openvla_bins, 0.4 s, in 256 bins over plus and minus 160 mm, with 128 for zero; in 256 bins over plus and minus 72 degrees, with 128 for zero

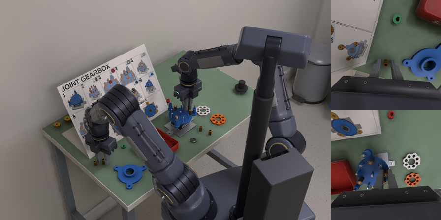R 89 -12 1835, 0 75 66, 76 -43 49, 11. L -233 187 1702, 0 75 66, 86 34 -39, 27. Base. Camera 1282, 0 -75 -66

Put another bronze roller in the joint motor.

128 128 128 128 128 128 59 128 128 128 128 128 128 7 128 128 128
